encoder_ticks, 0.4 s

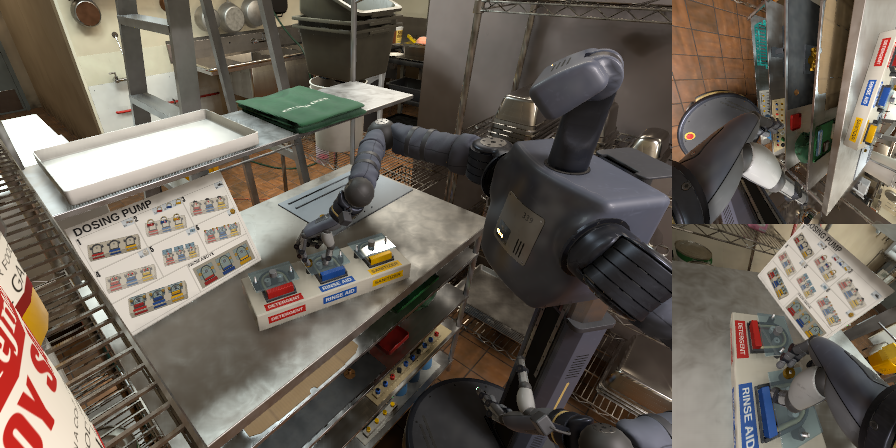R joints 88 54 -95 122 48 -78 96, 525 -199 119, 5 13 -99, 94 -34 0, 37, tips 15 25 124, 24 69 126, 4 84 127, -11 40 75, -21 40 59. L joints -53 24 28 138 91 -78 61, 193 176 52, -13 -99 -5, -51 3 86, 96, tips 15 12 123, 21 -106 124, 4 -106 125, -13 -107 122, -28 -104 102. Torso joints 729. Base. Camera 608 601 771, -14 -82 -56, -98 18 -1
3050,2666,964,3436,2593,1159,3144,37,15,25,124,24,69,126,4,84,127,-11,40,75,-21,40,59,1448,2315,2364,3620,3082,1155,2745,96,15,12,123,21,-106,124,4,-106,125,-13,-107,122,-28,-104,102,729,0,0,2048

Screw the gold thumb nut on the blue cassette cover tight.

3050,2667,964,3436,2593,1159,3144,43,15,25,124,23,69,126,4,96,126,-10,41,85,-21,40,59,1448,2315,2364,3620,3081,1155,2746,96,15,12,123,21,-106,124,4,-106,125,-13,-107,122,-28,-104,102,729,0,0,2048
